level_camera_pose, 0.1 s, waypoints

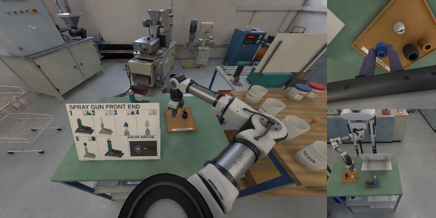R 70 503 466, 0 100 -2, 45 2 90, 25. Base. Camera 594, 0 71 71, 100 0 0
R517626367500600498545502590025 B500500500

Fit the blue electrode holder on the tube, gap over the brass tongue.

R500614382500600499565501576000
